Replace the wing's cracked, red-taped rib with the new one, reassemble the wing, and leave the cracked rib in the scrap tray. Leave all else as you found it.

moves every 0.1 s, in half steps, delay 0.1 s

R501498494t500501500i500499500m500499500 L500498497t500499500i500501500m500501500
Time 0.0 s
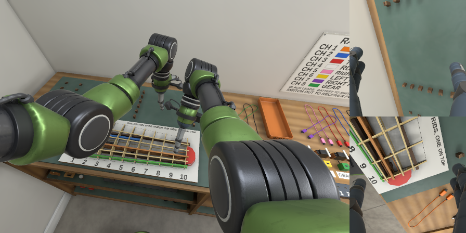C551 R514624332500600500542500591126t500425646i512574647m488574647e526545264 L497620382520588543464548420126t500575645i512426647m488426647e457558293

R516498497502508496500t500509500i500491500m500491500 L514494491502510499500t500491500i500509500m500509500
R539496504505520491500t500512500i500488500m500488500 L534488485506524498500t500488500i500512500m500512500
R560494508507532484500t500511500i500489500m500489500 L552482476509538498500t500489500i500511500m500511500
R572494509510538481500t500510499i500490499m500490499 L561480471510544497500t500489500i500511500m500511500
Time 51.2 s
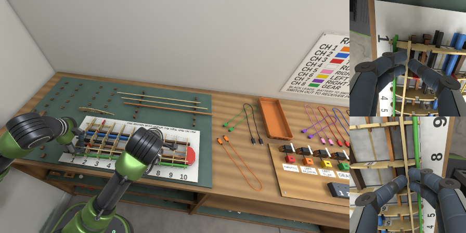C551 R485645317498600499489499401000t500491645i512509646m488508647e434629243 L411644325498600499511501599001t500508645i512491646m488491646e340628279

hold
R498494501 L499496498
R499492498 L499494498
R499492498
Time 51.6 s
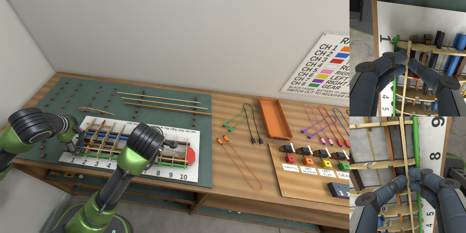C551 R485644317497600495489494401000t500491645i512509646m488508647e436629245 L411643325498600494511506599001t500509645i512491647m488491647e341628280

hold
L497496500
L497498500
hold
hold
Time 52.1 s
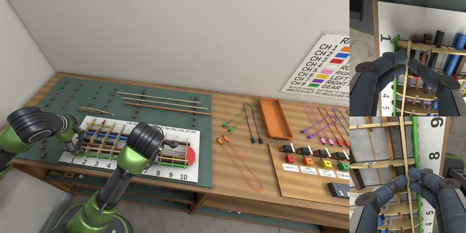C551 R485644317497600495489494401000t500491645i512509646m488508647e436629245 L411643325498600494511506599001t500509645i512491647m488491647e341628280

R499492498 L499494498
R499486498 L499488498
R497476500 L500480500
R501470504 L501476504
R511470520 L509476521
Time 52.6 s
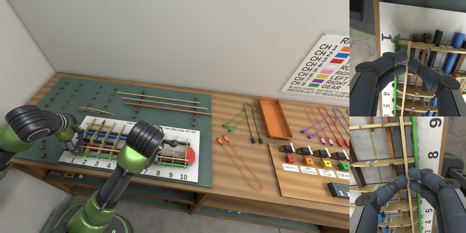C551 R485641317498600495489494401000t500491645i512509646m488508647e437629246 L411640326498600494511506599001t500509645i512491647m488491647e343628281

R524476542 L522480544
R540486568500502500500 L540488571500502500500
R553492591 L553494594
R561496607500502497500 L563498609
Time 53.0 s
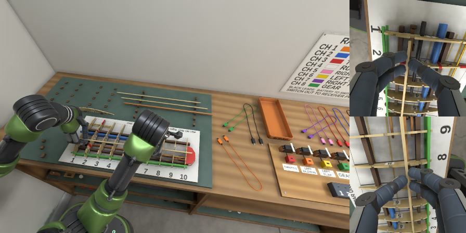C551 R491638327497600495488494401000t500491645i512509646m488508647e444627256 L417638336498600494511506599001t500509645i512491647m488491647e350625286

R565496612 L566498616502502499500
R565496615 L566498619
R566496614502502499500 L566498619
R565496615 L566498619
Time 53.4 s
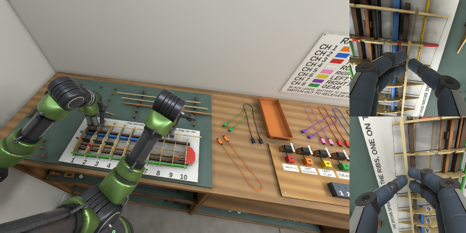C551 R503638346498600494488494401000t500491645i512509646m488508647e455620271 L428638355498600494512506599001t500509645i512491647m488491647e363618298

R568496615502502499500 L566498619502502496500
R566498616 L567498618
R564500610502502496500 L565500615
R550514591 L553514594
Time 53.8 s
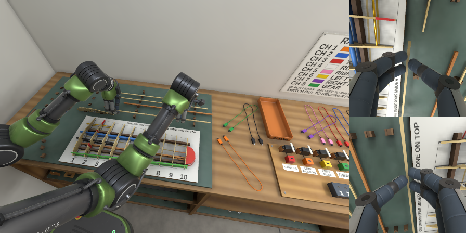C551 R515638365498600494487494401000t500491645i512509646m488508647e465609285 L440638375498600494513506599001t500509645i512491647m488491647e373607310

R537530565 L538532569
R520542538 L520544538
R507546515 L508548516
R501542502 L500542503
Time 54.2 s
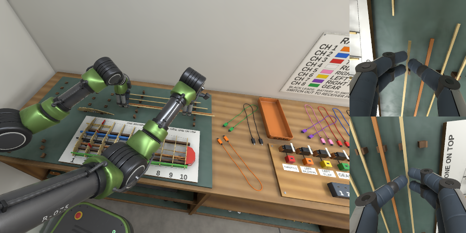C551 R520644374499600494486494401000t500491645i512509646m488508647e468603291 L445644384499600494513506599001t500509645i512491647m488491647e377601316

R497534497 L499534498
R499520498 L499522498
hold
hold
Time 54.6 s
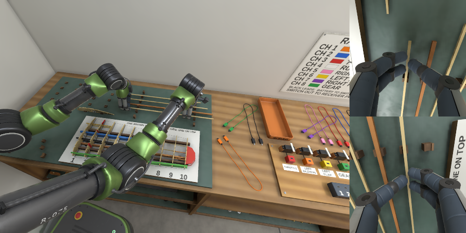C551 R520649374499600495486495401000t500491645i512509646m488508647e468604290 L446649385499600494513506599001t500509645i512491647m488491647e377602315

hold
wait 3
R496502498 L496502498
R496504498 L496504498
R496506498 L496506498
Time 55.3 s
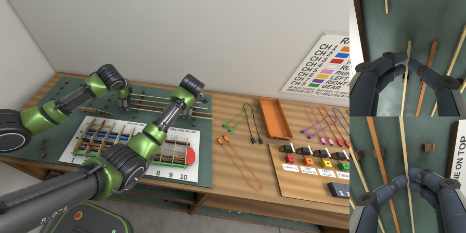C551 R520649374499600495486495401000t500491645i512509646m488508647e468604290 L446649385499600495513505599001t500509645i512491647m488491647e377602315

R497506500 L496506498
R497506500 L497506497
L497504497
hold
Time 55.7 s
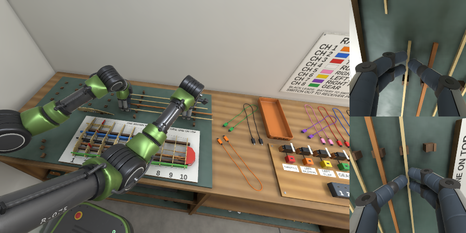C551 R520651374499600495486495401000t500491645i512509646m488508647e467604290 L445651384499600495513505599001t500509645i512491647m488491647e377602315

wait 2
Rt500502499i500498499m500497499 Lt500498499i500502499m500502499
Rt500501500i500499500m500499500 Lt500499500i500501500m500501500
Rt500498500i500502500m500502500 Lt500502500i500498500m500498500
Rt500497500i500503500m500503500 Lt500503500i500497500m500497500
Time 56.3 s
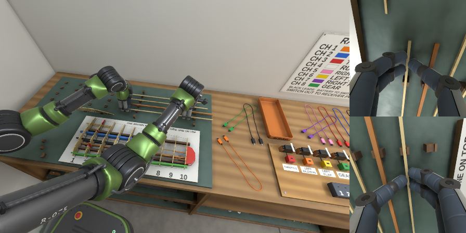C551 R520651374499600495486495401002t500490646i512509646m488509647e467604290 L445651384499600495513505599001t500509646i512491647m488491647e377602315

Rt500497500i500504500m500503500 Lt500503500i500497500m500497500
Ri500502500 Lt500503500
Rm500502500 Lm500499500
Rt500499500m500501499
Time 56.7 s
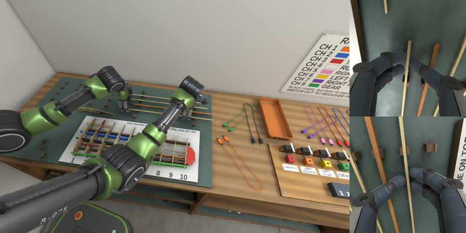C551 R520651374499600495486495401008t500487646i512512646m488512647e467604290 L445651384499600495513505599008t500513646i512488647m488488647e377602315

R497494497 L497496500
R497488497 L497490500
R497480497 L497480500
R497470500 L496470498
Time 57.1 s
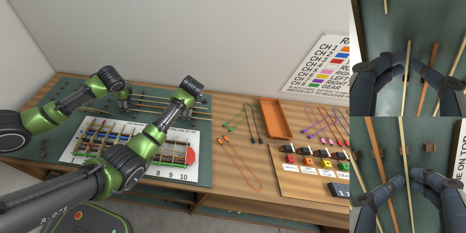C551 R520650374499600495486495401009t500487646i512512646m488512646e467604290 L445650384499600495513505599008t500513646i512488647m488488647e377602315

R497456500 L497456497
R496440498 L497440497
R484438480503498500500 L488438479
R461450449507498499500 L470450447504500499500
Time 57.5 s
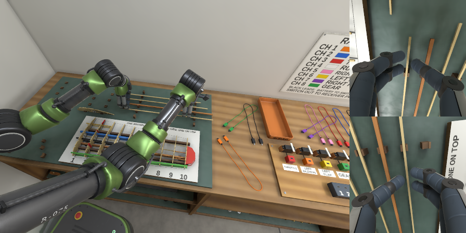C551 R519641374499600495486495401009t500487646i512512646m488512646e468604290 L445641384500600495513505599008t500513646i512488647m488488647e377602315

R439470418513498500500 L452470415507498499500
R424484400517498499500 L441484396510498500500
R417492392517498499500 L436492387510498500500
R416498390517498499500 L438498385510498500500
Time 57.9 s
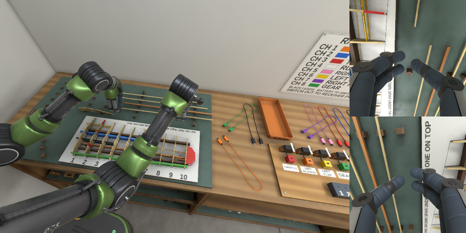C551 R509638360500600504487504401009t500487646i512512646m488512646e458616276 L437638369500600500512500599008t500513646i512488647m488488647e369613304

R416500393517498499500 L438500385510498500500
R416500393517498499500 L436502387511498501500
R415500392517498499500 L436500387511498501500
R416500390517500499500 L438500385510498500500
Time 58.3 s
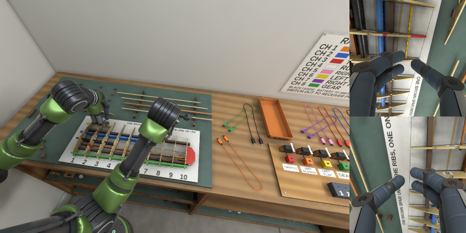C551 R495638342502599515489515402009t500487646i512512646m488512646e445626257 L427638350501600507511493599008t500513646i512488647m488488647e357622291

R416500390517500499500 L438500385510498500500
R417498392517498499500 L439500387510498500500
R424498400516498500500 L441500396510500500500
R433498411513498500500 L448500408508500501500
